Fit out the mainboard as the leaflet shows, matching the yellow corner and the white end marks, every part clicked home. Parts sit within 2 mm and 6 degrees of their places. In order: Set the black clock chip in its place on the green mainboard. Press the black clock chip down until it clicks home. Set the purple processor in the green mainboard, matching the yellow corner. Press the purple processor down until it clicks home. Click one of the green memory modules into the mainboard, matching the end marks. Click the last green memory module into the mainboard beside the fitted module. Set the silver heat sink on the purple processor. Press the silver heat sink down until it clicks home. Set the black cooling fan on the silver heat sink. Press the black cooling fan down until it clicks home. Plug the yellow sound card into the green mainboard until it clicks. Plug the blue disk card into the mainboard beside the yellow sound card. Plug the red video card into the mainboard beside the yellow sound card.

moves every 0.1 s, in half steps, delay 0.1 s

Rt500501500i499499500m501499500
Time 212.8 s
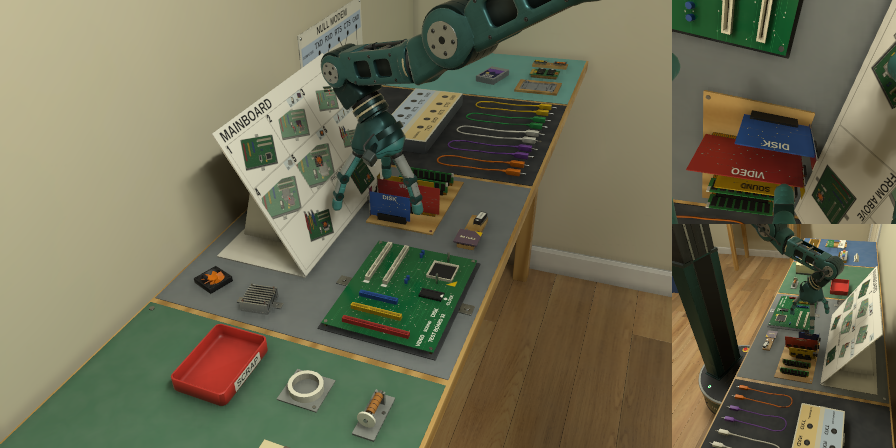C532 R511657520500600500426500567148t500416653i573542653m427542653e540574488

Rt500508501i491495501m509495501
Rt500527506i474485506m526485506
Rt500534506i471483505m529483505
Rt500531503i471483502m529483502
Rt500520500i479488499m521488499
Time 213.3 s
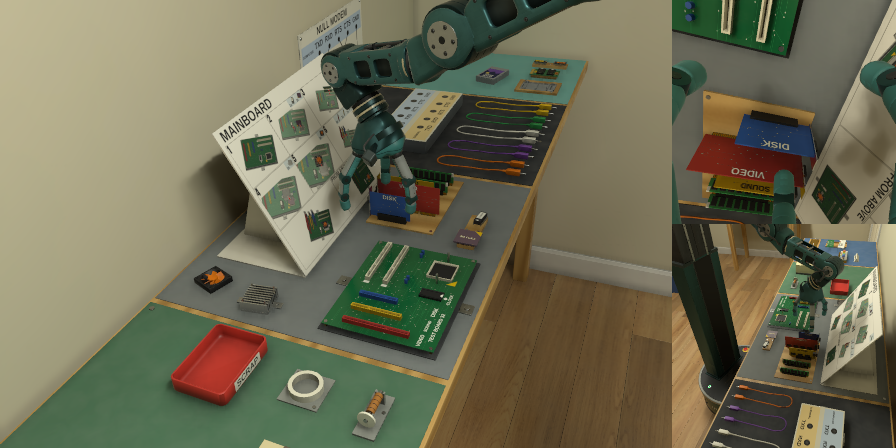C532 R511657520500600500426500567106t500439658i553531657m447531657e540574488

Rt500513497i485492496m515492496
Rt500512496i489494496m511494496
Rt500511495i493496496m507496496
hold
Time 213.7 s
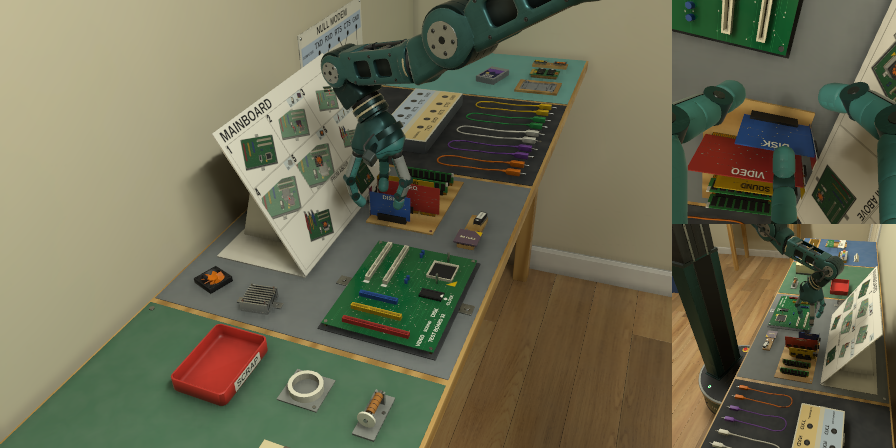C532 R511657520500600500426500567056t500462656i530518654m470518654e540574488

hold
hold
hold
R498504500502502500500
R496516501510510502500
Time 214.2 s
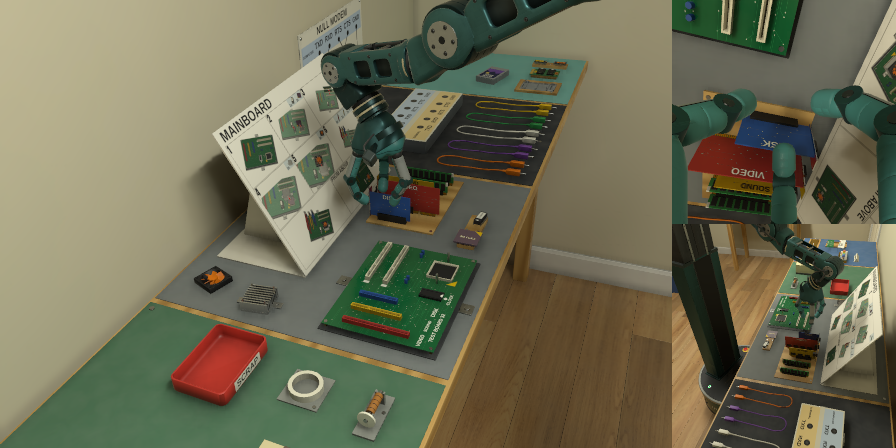C532 R511657520500600500427500568045t500469653i526515652m473515652e540574488

R490534500520522503500
R488546497526534504500
R489542495525536506500
R495530495517526506500
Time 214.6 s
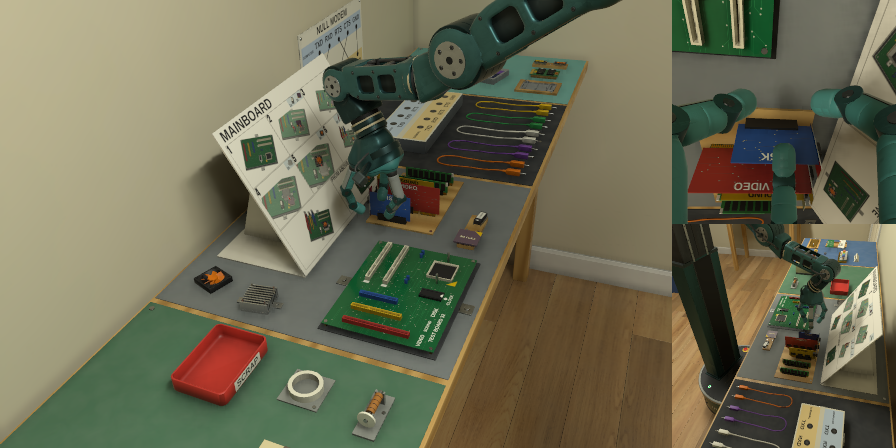C532 R509664520499599514439488579045t500469653i527515652m473515652e542580484

R497514497509512504500
hold
hold
hold
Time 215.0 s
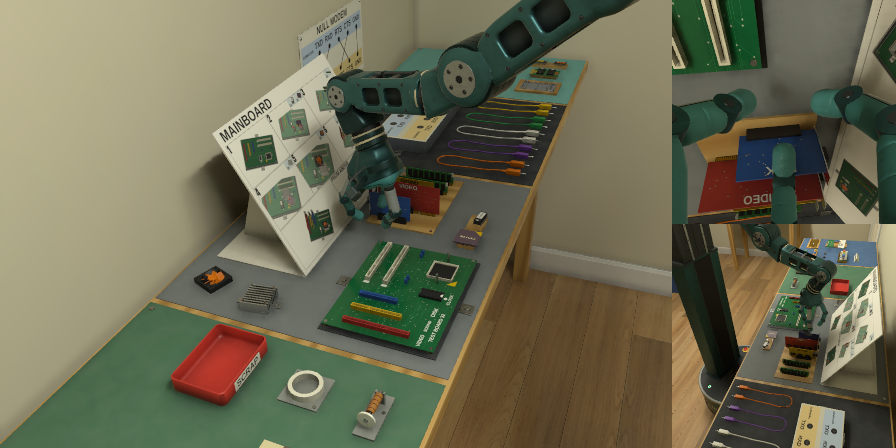C532 R508667520499598520446482583045t500469653i527515652m473515652e545585479

R504498493505508505500t500505500i496498500m504498500
R507498479507518512500
R516500459509536521500t500505500
R519496447509552525500t500505500i496498500m504498500
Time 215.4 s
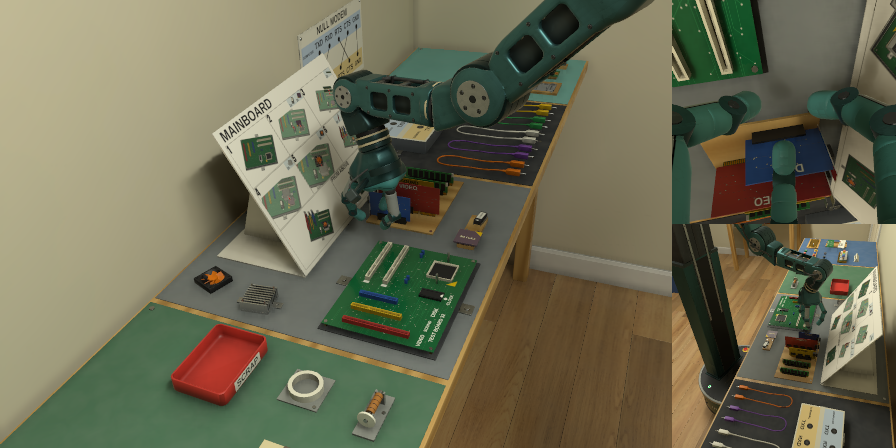C532 R509666517495597524455476586038t500473653i524514652m476514652e549591475

R523496438495572519500t500505500i496498500m504498500
R520494433479586511500i496498500m504498500
R517494436469592499500t500507498i492495497m508495497
R516496440465592490500t500501500i499500500m501500500
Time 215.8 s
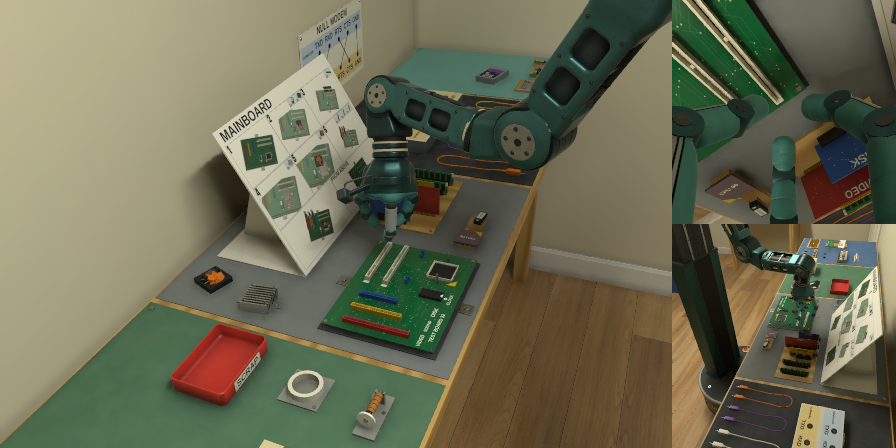C532 R513665504497598521508480598028t500479652i520511652m480511652e562603464

R518496441471594493500i500500501m500500501
R522496435483596502500t500497501
R525496428494596509500
R526494426497592512500
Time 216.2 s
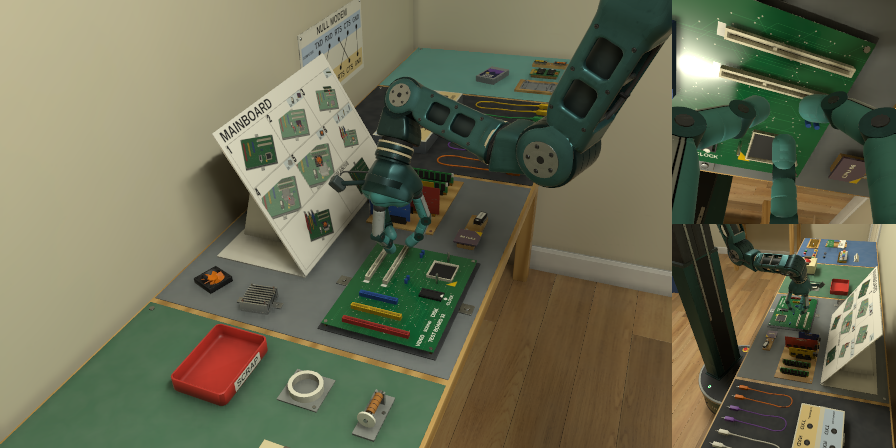C532 R517665491506600502568495574026t500479652i519511653m481511653e570607457

R522494433498576510500
R516496448499554506500
R509500471500530502500
hold
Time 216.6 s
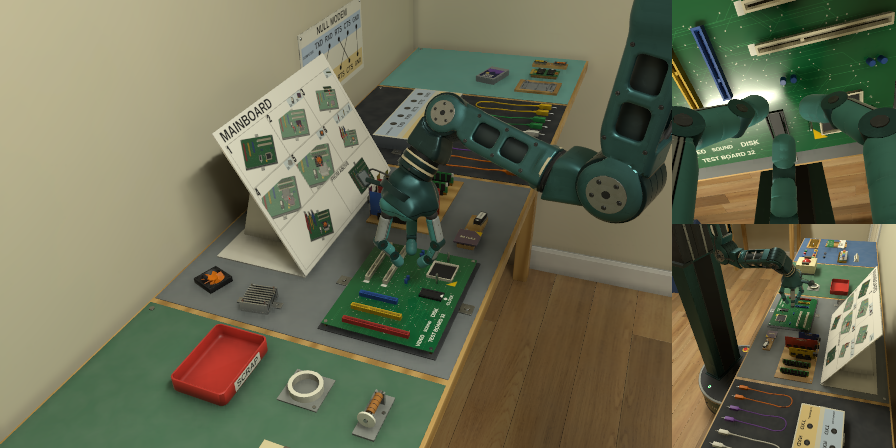C532 R521663478500600499594500533026t500479652i519511653m481511653e585612441

R500500500500502500500
R500500500
hold
B500500497
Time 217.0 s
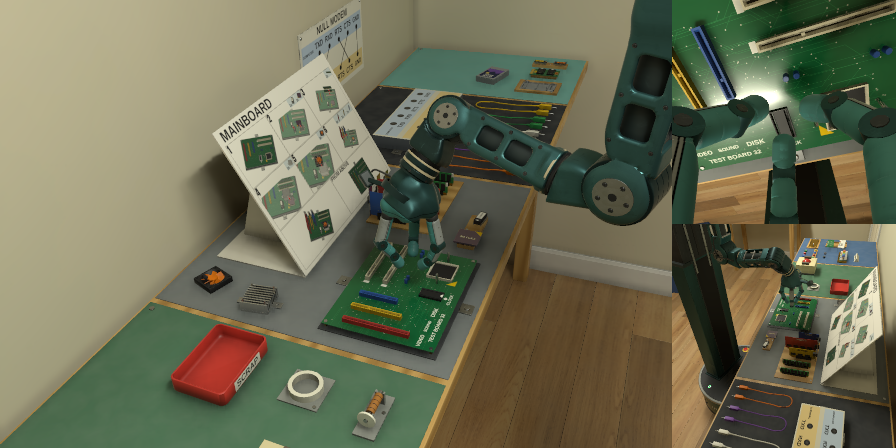C532 R521664478500600499595500531026t500479652i519511653m481511653e587612439

B500500490
B500500480
B500500470
R501500502 B500500461
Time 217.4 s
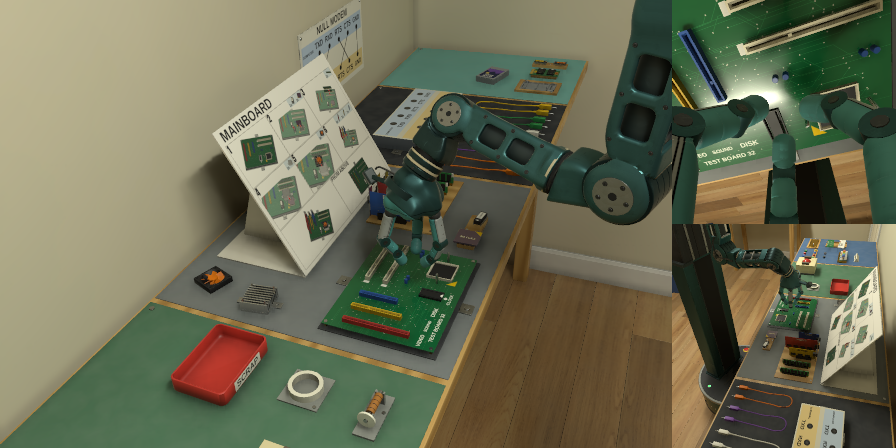C532 R524664482500600499596500527026t500479652i519511653m481511653e587612440

B500500453
B500500446
B500500440
B500500433
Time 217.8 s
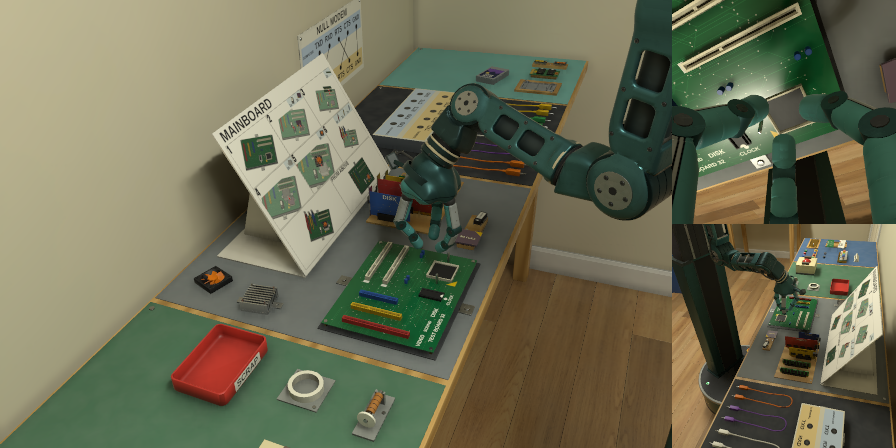C532 R534664493500600499599500512026t500479652i519511653m481511653e590612443

B500500428
R502500500 B500500423
B500500419
B500500415
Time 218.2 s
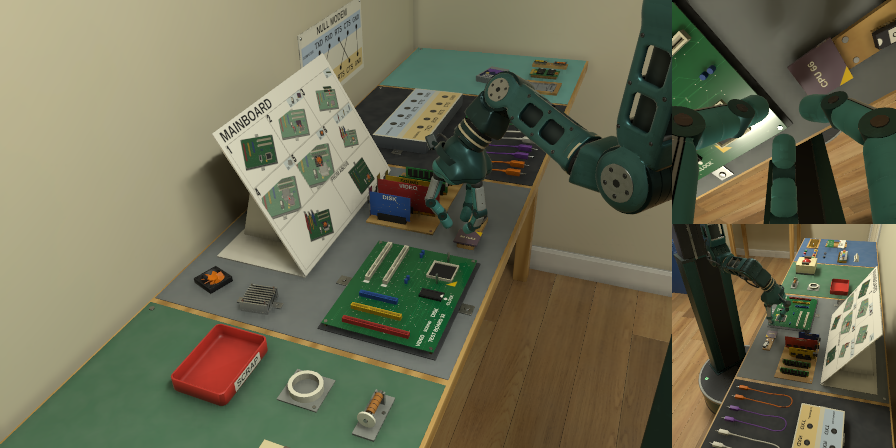C532 R548664505500600499600500493026t500479652i519511653m481511653e593612445

B500500413
B500500413
B500500414
B500500414
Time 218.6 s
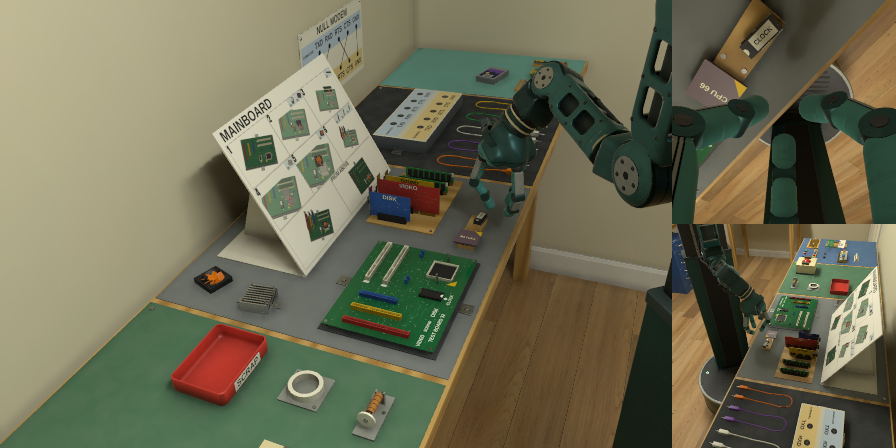C532 R573664517500600499594500466026t500479652i519511653m481511653e600612447

B500500416
B500500419
B500500424
B500500429
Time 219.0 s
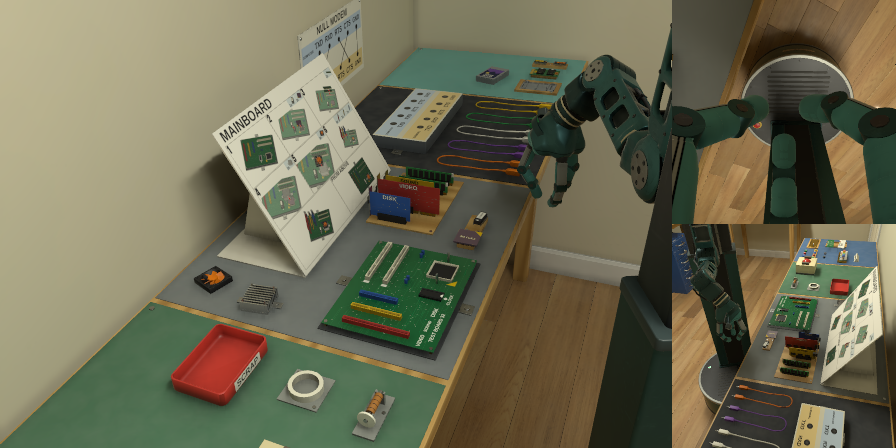C532 R596664522500600499583500445026t500479652i519511653m481511653e606612447

B500500435
B500500441
B500500448
B500500456
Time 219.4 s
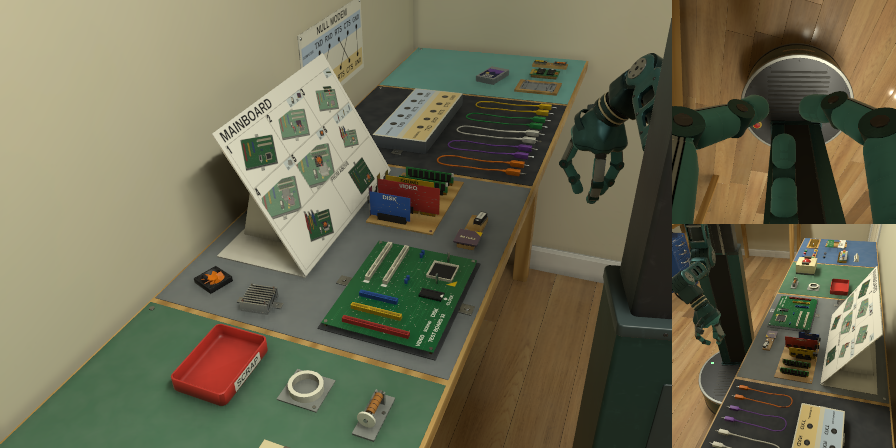C532 R611664522499600500574500433026t500479652i519511653m481511653e609612447

B500500465
R498500500 B500500474
B500500483
R498500501 B500500492
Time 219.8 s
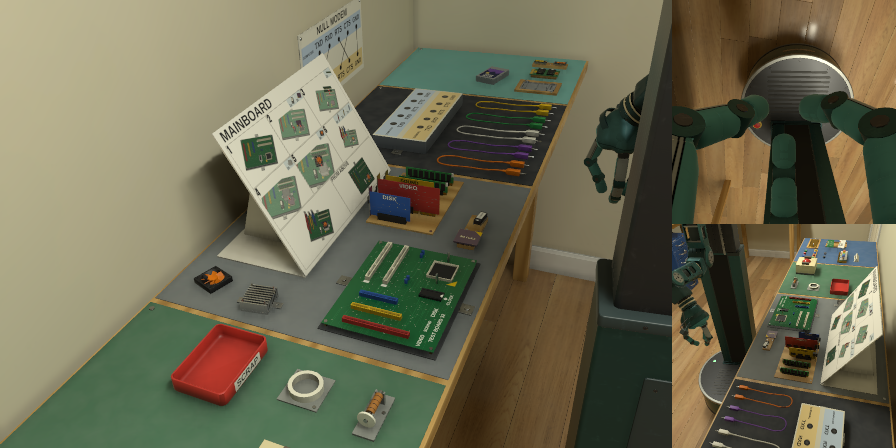C532 R621664521499600500567500426026t500479652i519511653m481511653e612612446

B506500498
B519500500
B535500500
R502504509500500500500 B548500500
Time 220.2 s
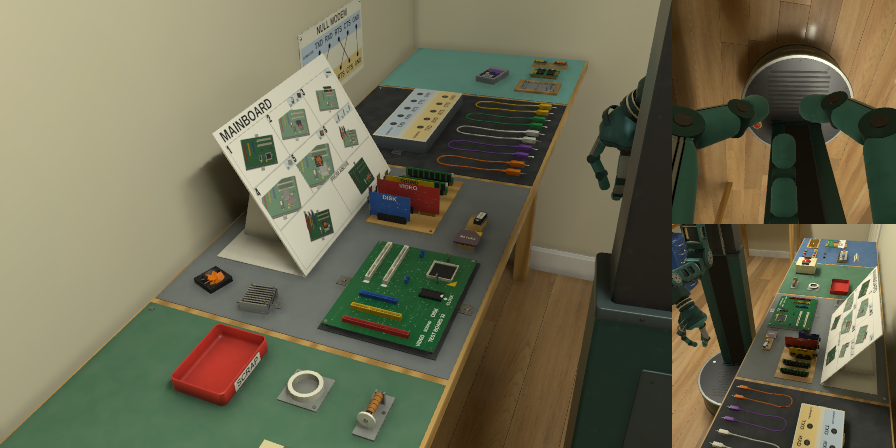C532 R622663524500600500566500425026t500479652i519511653m481511653e613612449

B557500500
B561500500
B560500500
R499498496 B554500500
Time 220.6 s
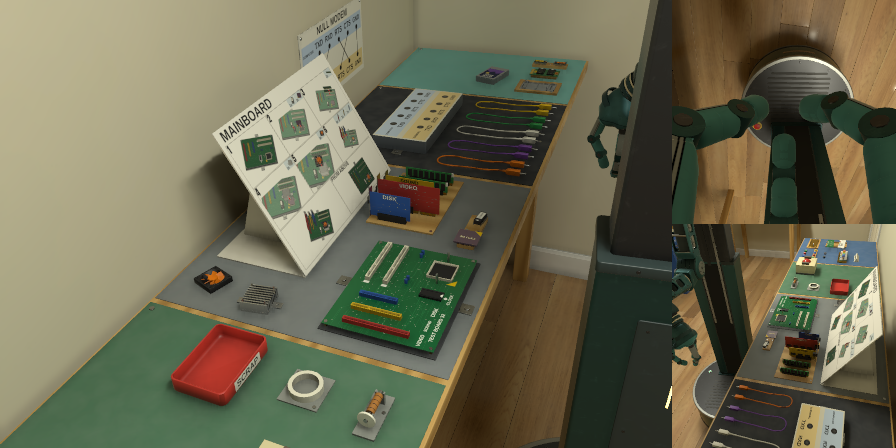C532 R632664551500600500566500425026t500479652i519511653m481511653e622612475

B543500500
B530500500
B514500500
B503500505
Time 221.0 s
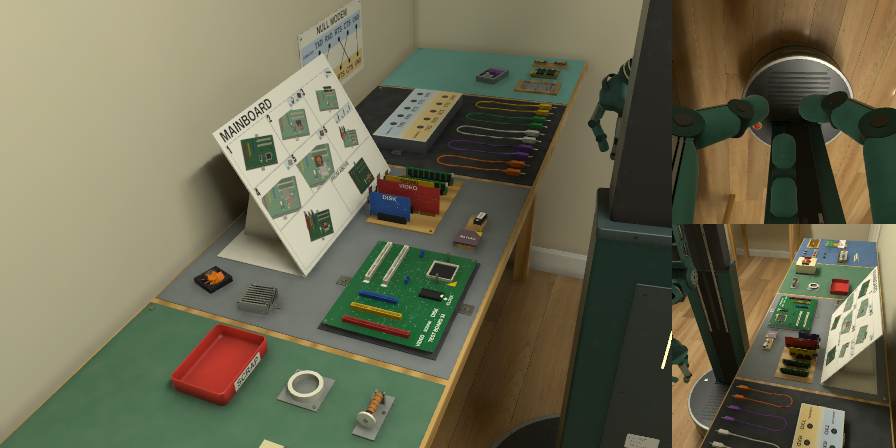C532 R636664564500600500566500425026t500479652i519511653m481511653e626612487

B498500515
B499500528
B500500540
B500500550
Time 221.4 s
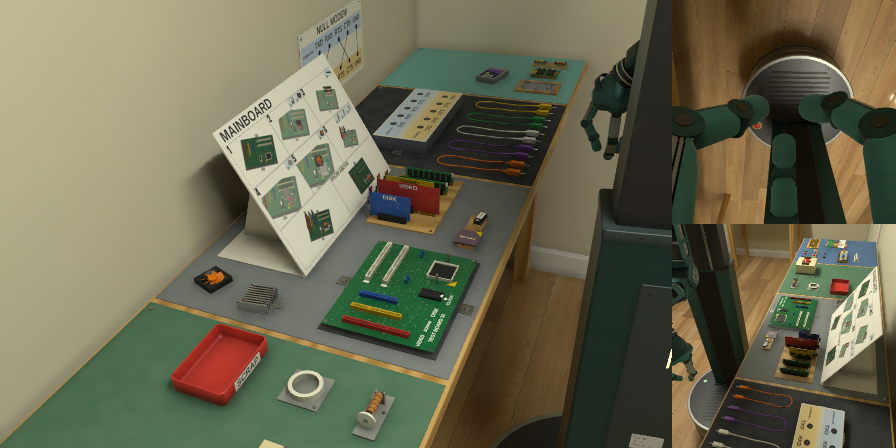C532 R630663563500600500570501429026t500479652i519511653m481511653e626612488

R499502506 B500500560
B500500568
B500500574
B500500578
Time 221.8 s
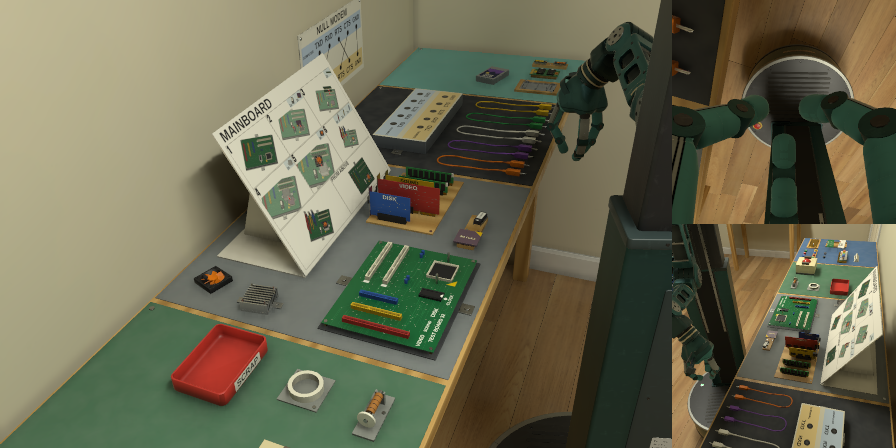C532 R610664564500600500583500445026t500479652i519511653m481511653e621612489

B500500581
B500500583
B500500582
B500500580
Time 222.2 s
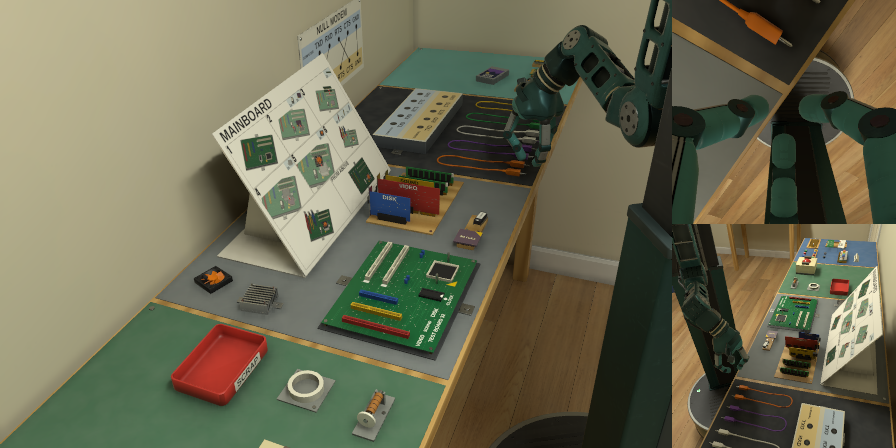C532 R590664560500600500593500463026t500479652i519511653m481511653e616612489

B500500575
B500500568
B500500560
B500500552
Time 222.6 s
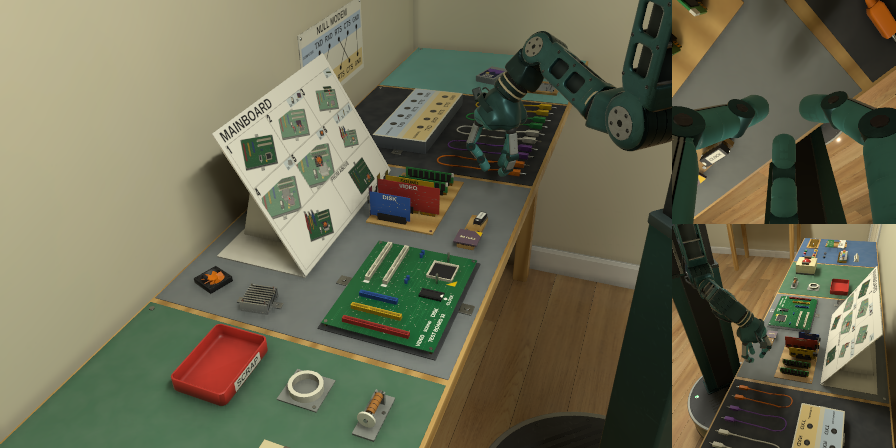C532 R569664551500600500599500485026t500479652i519511653m481511653e610612487

B500500542
R502500500 B500500530
B500500518
hold
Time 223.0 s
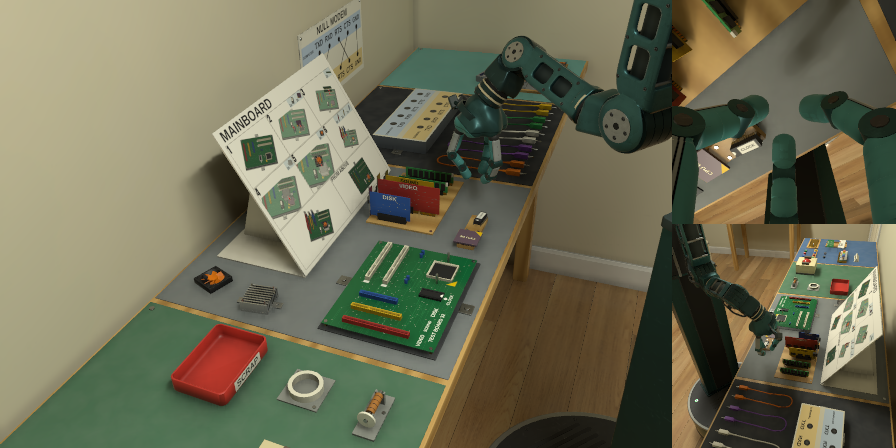C532 R561664546500600500600500494026t500479652i519511653m481511653e608612486

R502500500
hold
hold
hold
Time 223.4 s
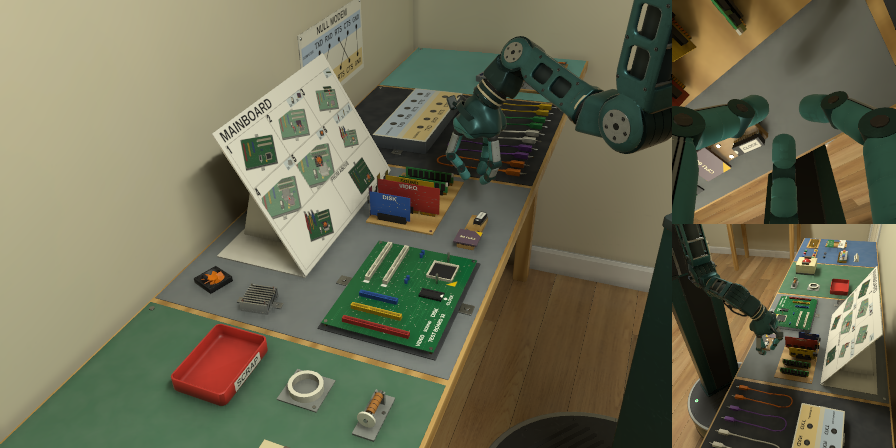C532 R561664546500600500600500495026t500479652i519511653m481511653e608612486

R497502477
R495506450
R493510424500502500500
R491514418
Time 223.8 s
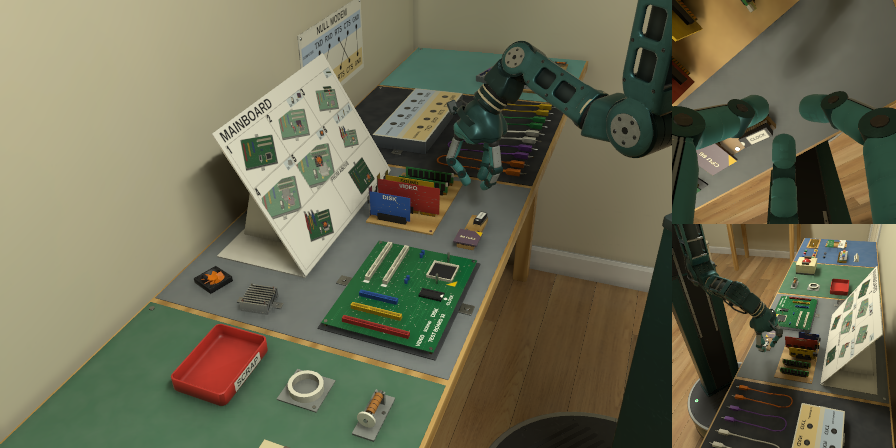C532 R560664539500600500600500494026t500479652i519511653m481511653e610612483

R494524439
R497530469
R498522491
R499510498
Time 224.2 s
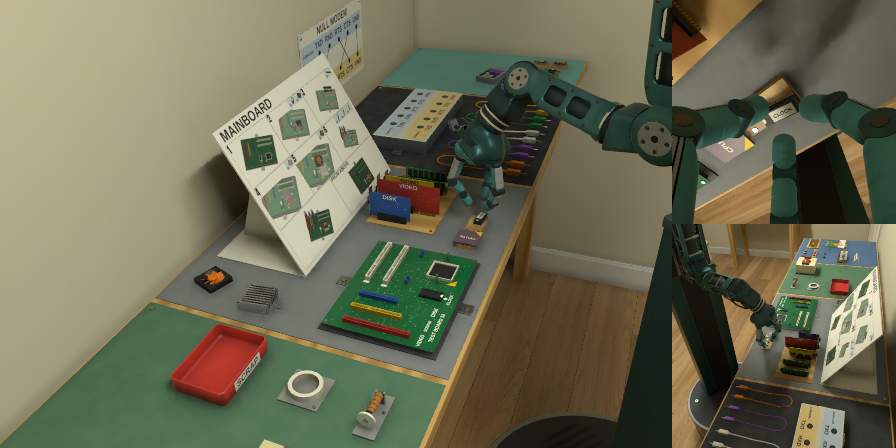C532 R559669529500600500600500494026t500479652i519511653m481511653e616611475

hold
hold
hold
hold
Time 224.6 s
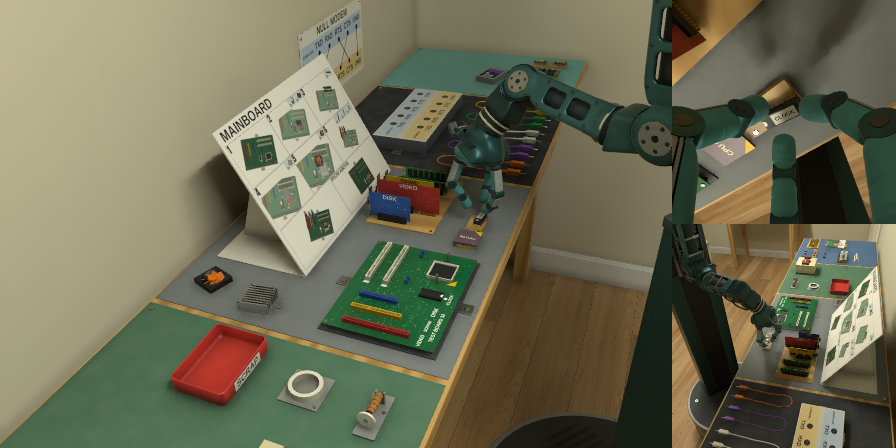C532 R559670528500600500600500494026t500479652i519511653m481511653e616611475

R506510501500502498500
R512520501
R515524499500502500500
R511524498
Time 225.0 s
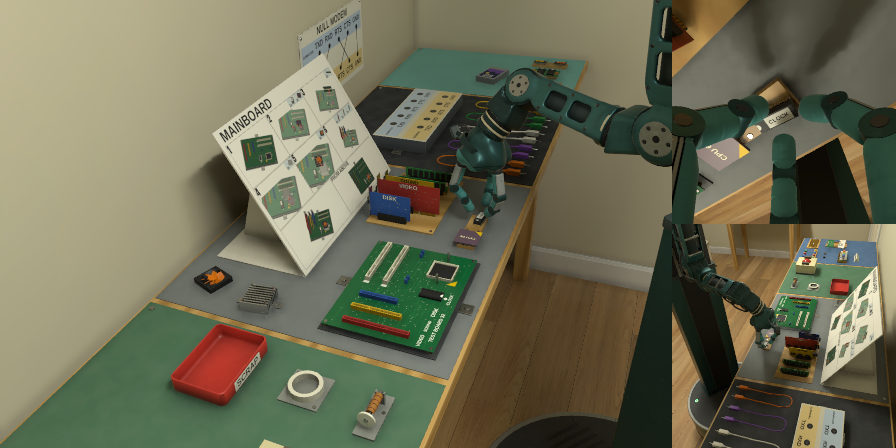C532 R561672529501600500600499493026t500479652i519511653m481511653e616611474

R504520499
R500514500
hold
hold
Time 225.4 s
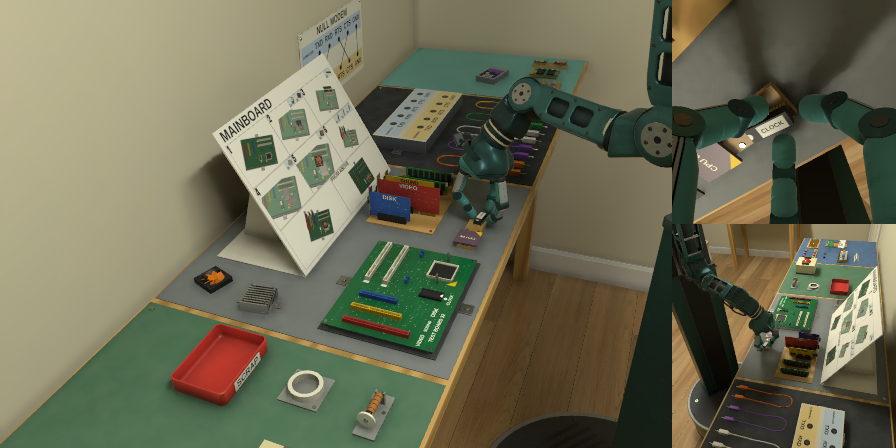C532 R562676528500600500600500492026t500479652i519511653m481511653e617611473

R500500500
R500500500
Rt500503500i497498500m503498500
Rt500505500i495497500m505497500
Rt500505500
Rt500505500i495497500m505497500
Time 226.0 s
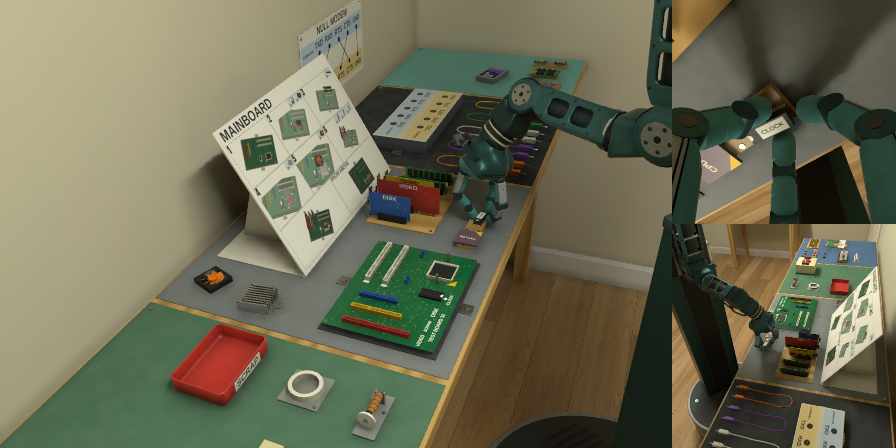C532 R562676528500600500600500492020t500482653i516509653m484509653e617611473

Rt500505500i495497500m505497500
Rt500501499i497498499m502499499
R500502500t500505497i494497496m507496495
Rt500509495i489494493m513493492
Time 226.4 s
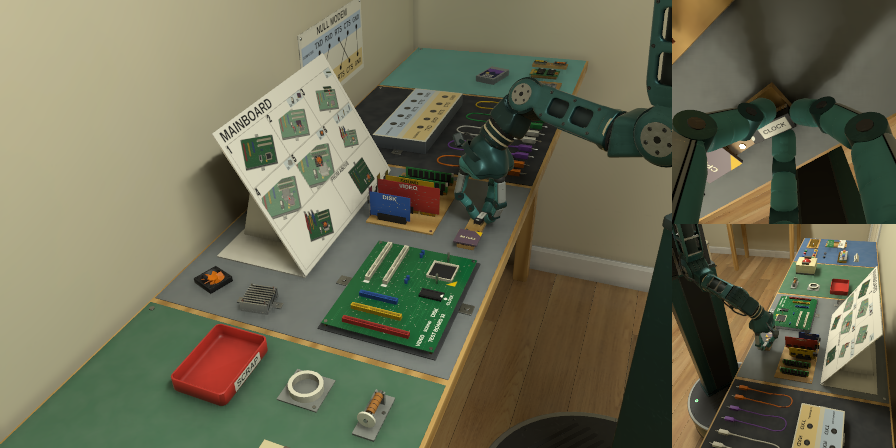C532 R561676528500600500600500492014t500484653i512507653m486508654e617611473

Ri491495494m512493493
Rm511493494
Rt500507497i492496496
hold
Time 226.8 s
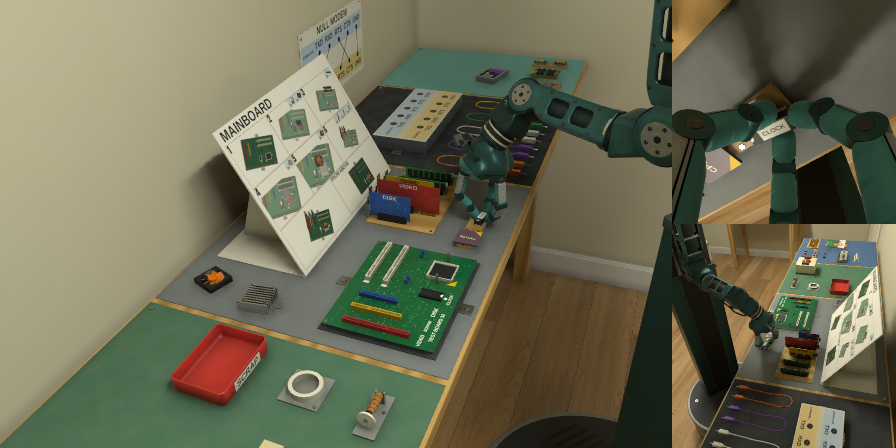C532 R562676528500600500600500492011t500485652i511506651m487508652e617611473

hold
R499486498500498500500
R492472490500492500500
R476464463500474500500
R458464433500452500500
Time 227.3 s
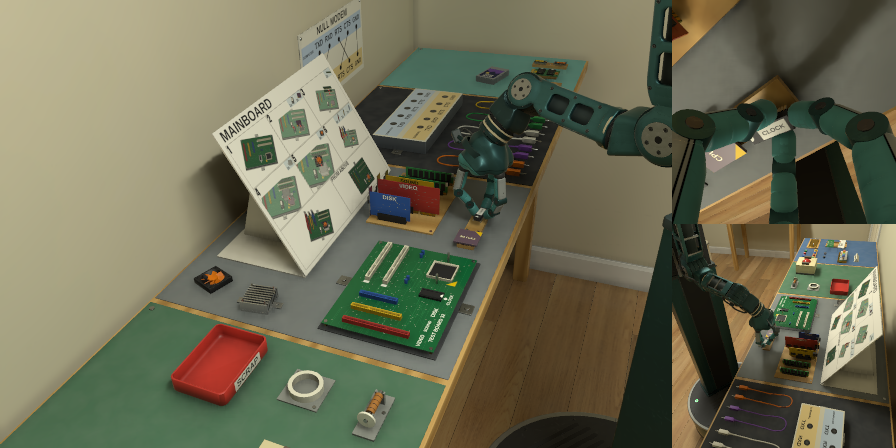C532 R560672527500600500600500497011t500485652i511506651m487507652e617611473

R442470406500426500500
R433476394498408500500t500509496i491495495m512492493
R429484391498398500500t500510495i490494494m513491492
R430492389498394500500t500511494i489493493m515490491
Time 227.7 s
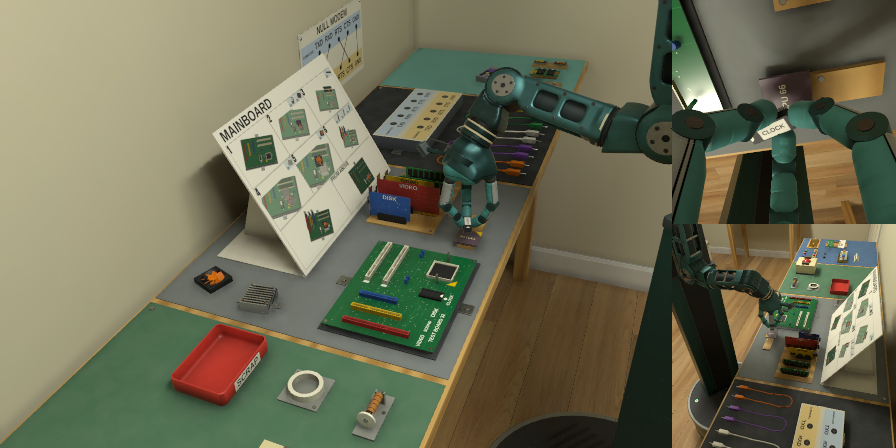C532 R546666505501600501582499557011t500485652i511506651m487507652e616611479

R428498386498392500500m515490491
R428500386498394500500i489494494m515490491
R430504389496402499500m514490491
R436512398496416499500m514490491
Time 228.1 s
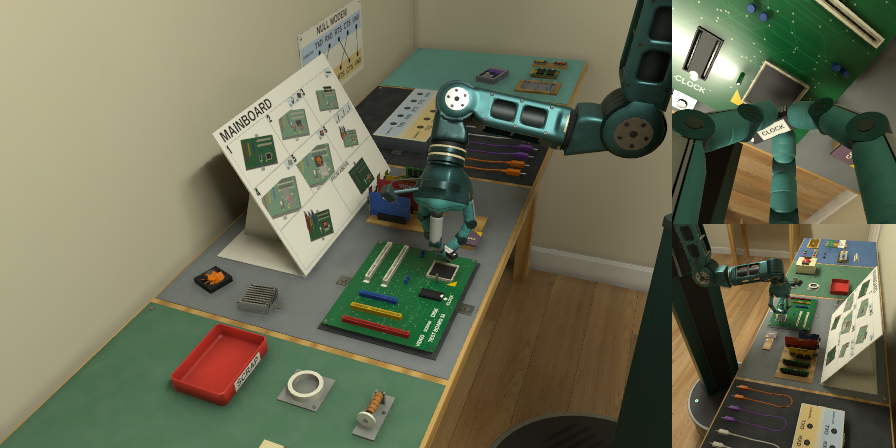C532 R534666485501600502531498595010t500486651i510506651m488507652e605612484

R454526427496442499500m514490491
R474536461498466500500m514490491
R493528486498486501500m514490491
Rm514490491
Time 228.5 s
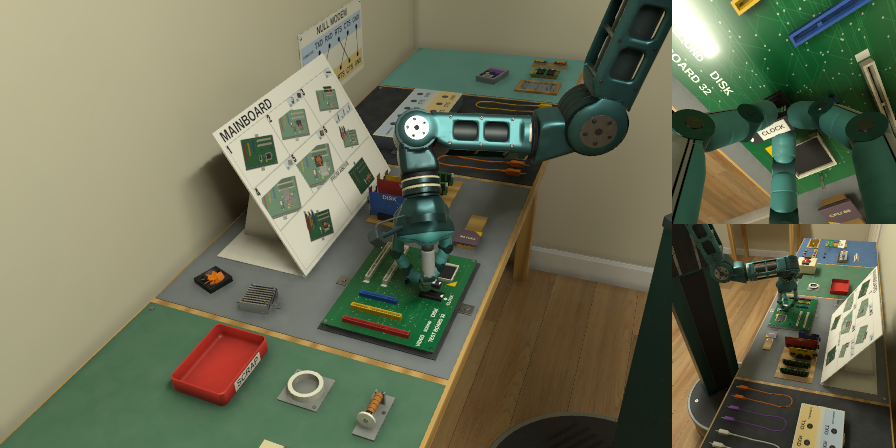C532 R525672472501600501494499600010t500486651i510506651m488507652e590609484

Rt500507497i494497497m510492494
Rm510492494
R498500500500500498500m510492494
R496506499497496493500t500508496m510492494
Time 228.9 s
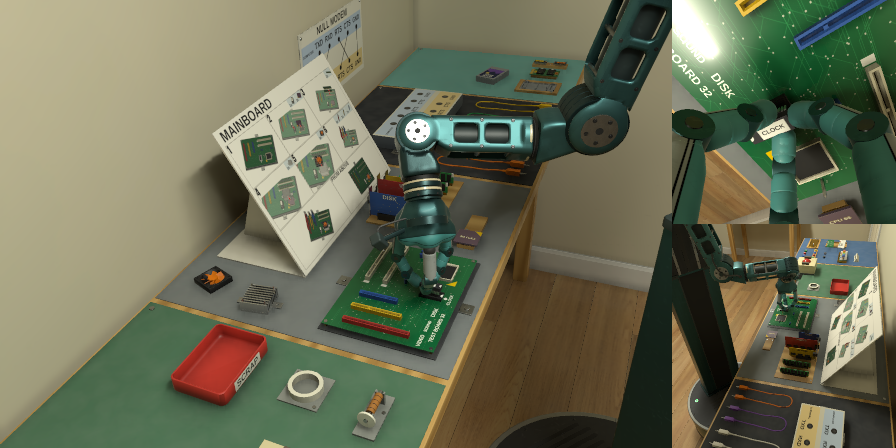C532 R526672472500600500493500600011t500485652i511506651m487507652e590609484

R498508500495494488500m510492494
R500510500m510492494
R500508500m510492494
R500508500m510492494
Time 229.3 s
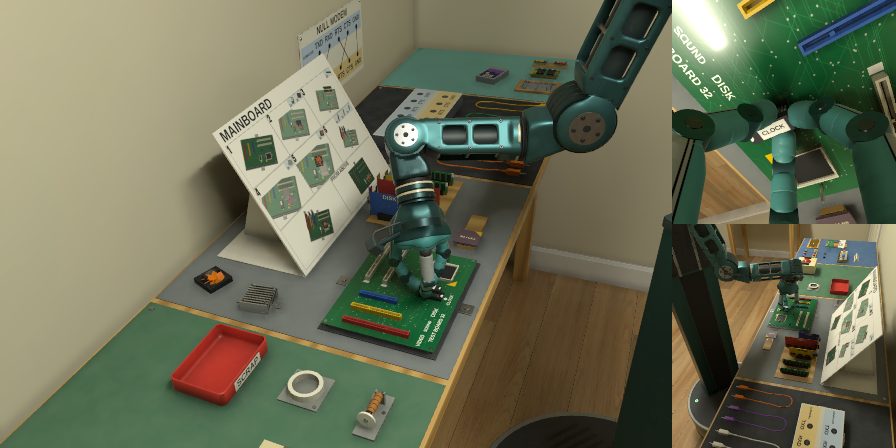C532 R525674472506600498491503600011t500485652i511506651m487507652e586608485

R500506500m510492494
Rm510492494
Rt500509496i493495496m511491493
Rt500511495i491495495m512490492
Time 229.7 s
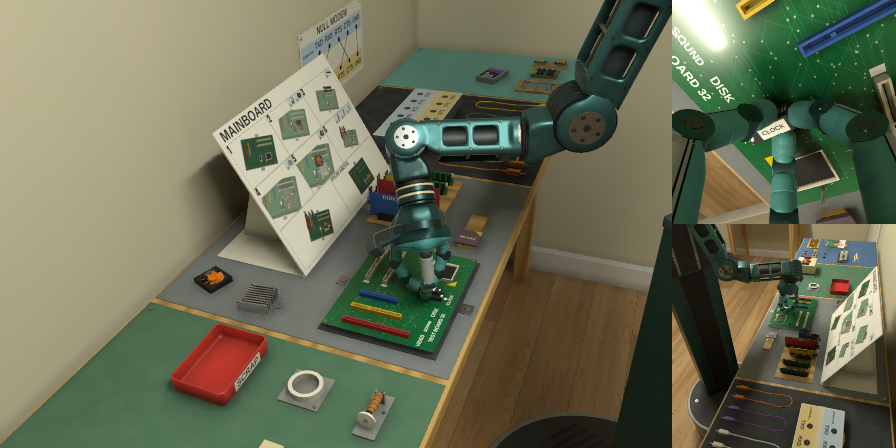C532 R525674472506600498491502600011t500485652i511506651m488507652e585608485

Rt500512494i490494494m514489491
Rm514489491
R500498500m514489491
R500492500i490494495m514489491
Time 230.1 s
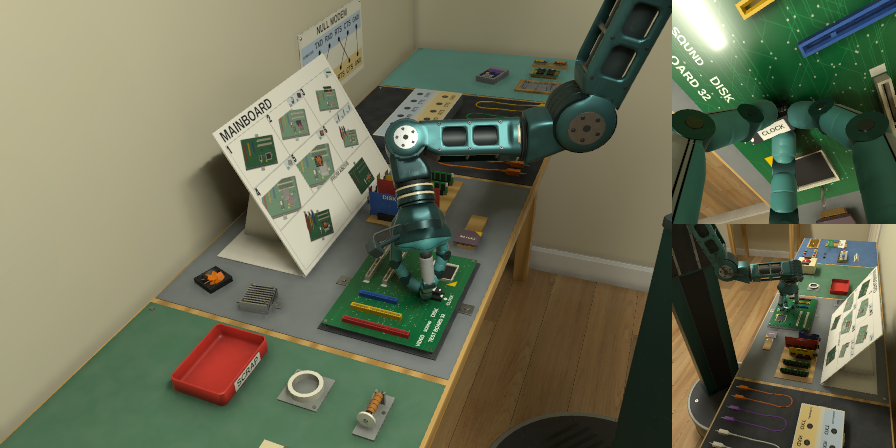C532 R525675472506600498491502600010t500486652i510506651m488507652e585608485

R500486500t499510496i493495497m512490493
R500486500t500508496i495497498m510491494
R502492500m510491494
Rm510491494
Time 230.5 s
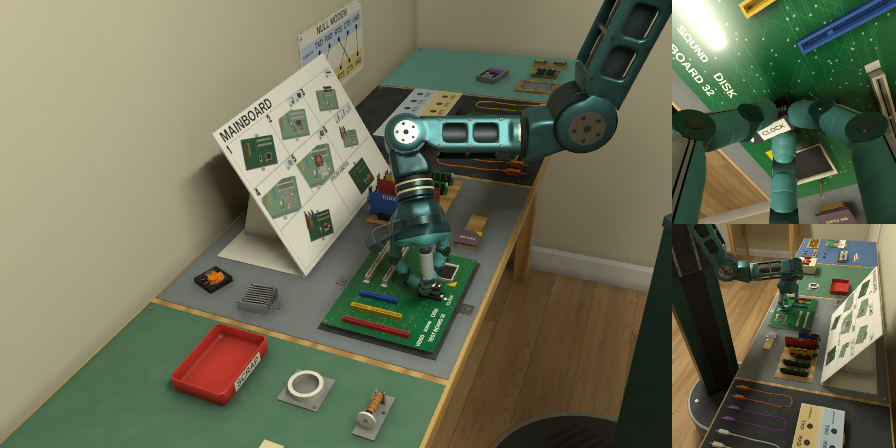C532 R525672472506600498491502600011t500485652i511506652m487507652e586608485

Rm510491494
Rm510491494
Rm510491494
R500504498m510491493
R502510499501502502500m510491493
R504512499m510491493
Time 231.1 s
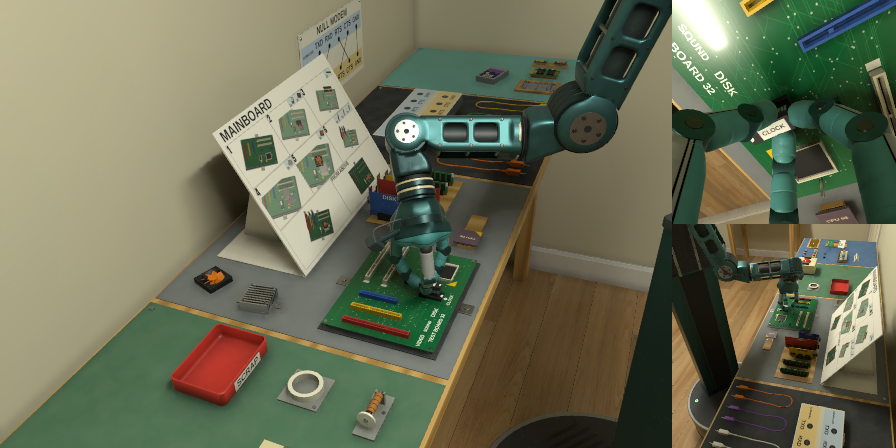C532 R525672472506600498491502600011t500485652i511506652m487507652e586608485

R502510500i495497497m510491494
R500508500500500502500m510491494
R498506500m510491494
R500504500m509491494
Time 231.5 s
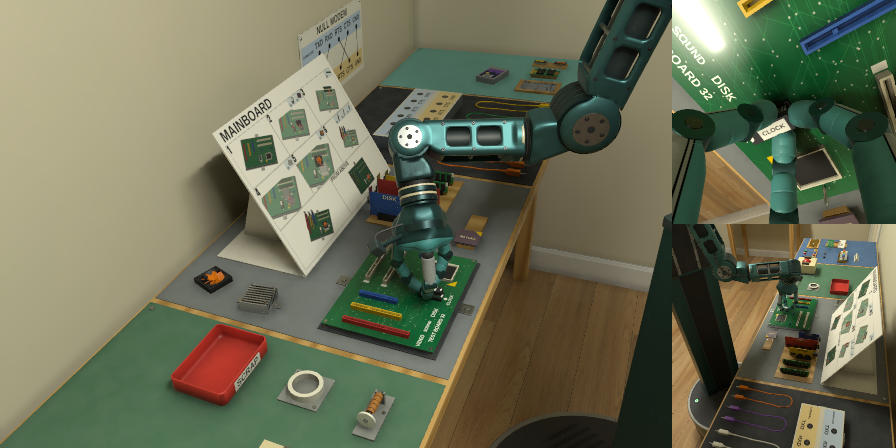C532 R526674472504600499492502600011t500485652i511506652m487507652e587609485

Rt499510495i494496497m511490493
Rt499511494i492495495m512489492
Rt499512494i490494495m513488491
Rt500509496i493495496m510491494
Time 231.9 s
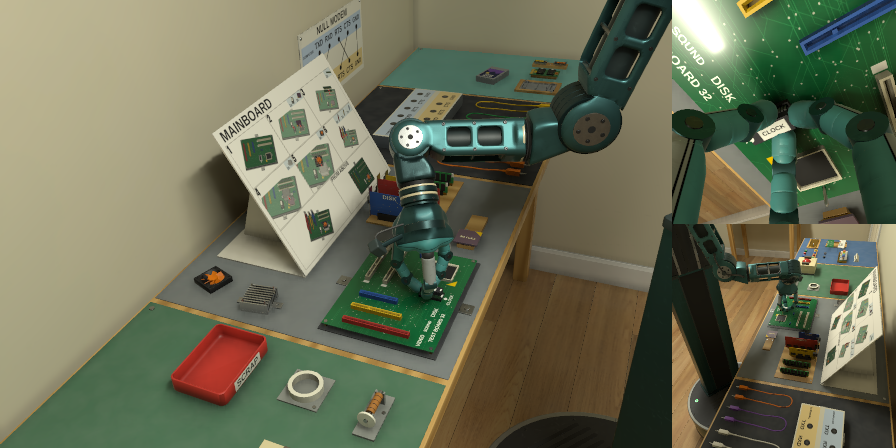C532 R526675472504600499492502600011t500486651i511506651m488507652e587609485

Rt500503499i498499499m504497498
Rt500499500i501500500m499500500
Rt500499500i502501500m499501500
Rt500498500i502501500m498501500
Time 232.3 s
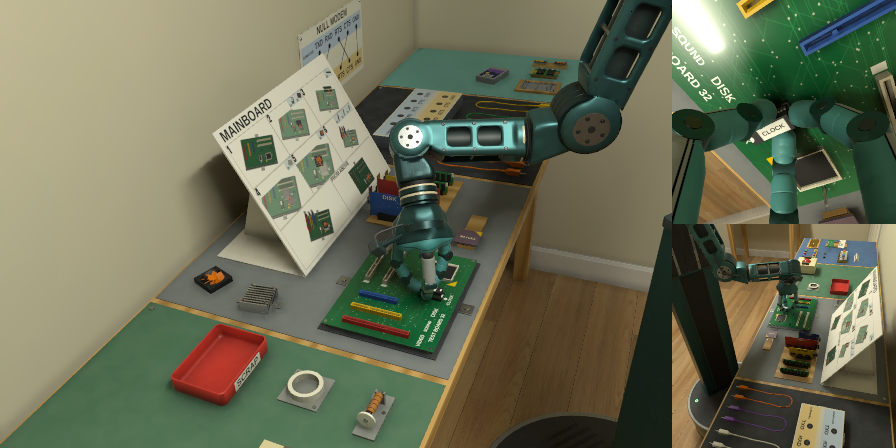C532 R526675472504600499492502600013t500484652i512507652m487508652e587609485

Rt500498499i502501500m498501500
Rt500497499i502501500m497502500
Rt500498500i502501500m497502501
Rm496502501
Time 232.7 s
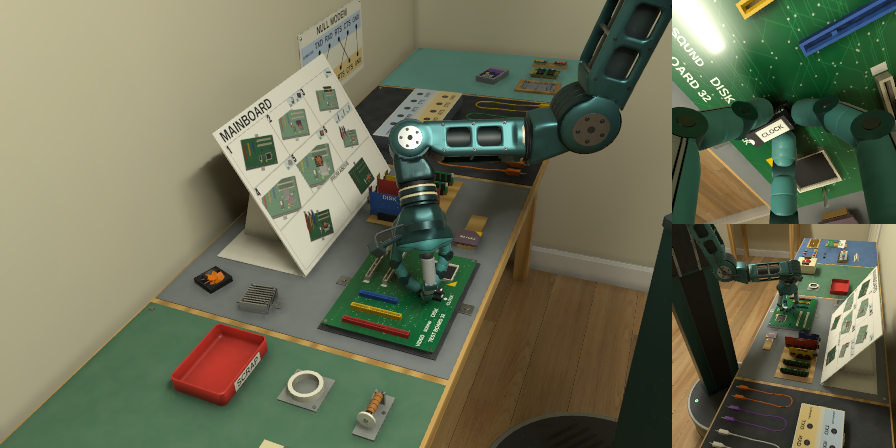C532 R526675472504600498492502600017t500481651i514508652m486508651e587609485

Rt500501500m496502502
R502500500t500501500
R502492500
R500484500i502501500m499501501
